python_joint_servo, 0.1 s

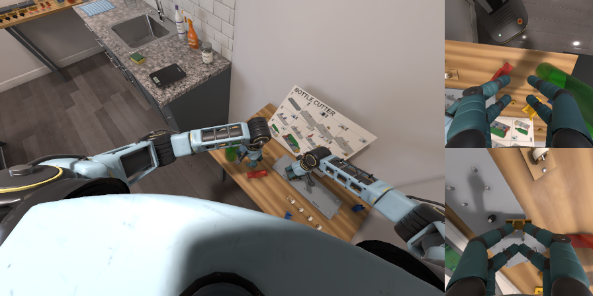R joints 33 49 -72 82 56 -60 -77, 410 -292 63, 0 0 -100, -40 92 0, 13, tips 19 -15 130, 19 15 131, -19 6 127, -19 -7 128. L joints 41 7 -71 88 -140 96 130, 383 -40 199, 1 1 -100, 51 86 1, 26, tips 18 21 131, 19 -21 131, -19 -21 131, -19 20 131. Torso joints 944. Base. Camera 115 12 803, 43 10 -90, 22 -98 0
right.servo_j([0.579, 0.854, -1.249, 1.436, 0.975, -1.048, -1.342])
right.gripper.move(0.013)
right.move_thumb(0.019, -0.015, 0.130)
right.move_index(0.019, 0.015, 0.131)
right.move_middle(-0.019, 0.006, 0.127)
right.move_ring(-0.019, -0.007, 0.128)
left.servo_j([0.716, 0.114, -1.242, 1.534, -2.442, 1.675, 2.264])
left.gripper.move(0.026)
left.move_thumb(0.018, 0.021, 0.131)
left.move_index(0.019, -0.021, 0.131)
left.move_middle(-0.019, -0.021, 0.131)
left.move_ring(-0.019, 0.020, 0.131)
torso.move(0.944)
base.move(0.000, 0.000, 0.000)

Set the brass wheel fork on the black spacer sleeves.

right.servo_j([0.572, 0.860, -1.188, 1.380, 1.006, -1.061, -1.016])
right.gripper.move(0.000)
right.move_thumb(0.019, -0.006, 0.127)
right.move_index(0.019, 0.001, 0.125)
right.move_middle(-0.019, 0.001, 0.125)
right.move_ring(-0.019, -0.002, 0.126)
left.move_thumb(0.018, 0.021, 0.132)
left.move_middle(-0.019, -0.022, 0.131)
left.move_ring(-0.019, 0.021, 0.131)
